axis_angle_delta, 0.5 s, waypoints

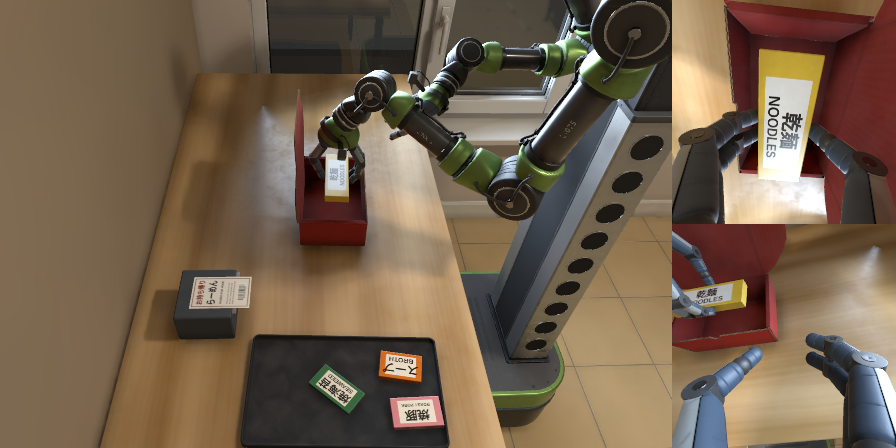R 344 -139 148, 72 2 -70, -6 -99 -9, 47, tips 0 -33 145, 12 32 146, -12 32 147. L 493 2 119, 0 0 -100, 100 -5 0, 50, tips 0 34 145, 12 -34 146, -12 -34 147. Base. Camera 568 948 928, -6 -69 -72, -100 5 3

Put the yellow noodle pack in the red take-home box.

right position: 0.0 0.0 0.0; gripper: 4.8; thumb: 0.0 0.0 0.0; index: 0.0 0.0 0.0; middle: 0.0 0.0 0.0
left position: 0.8 0.0 -7.2; gripper: 3.6; thumb: 0.0 -0.7 -0.2; index: 0.0 0.6 -0.1; middle: 0.0 0.7 -0.1
base: 0.0 0.0 0.0
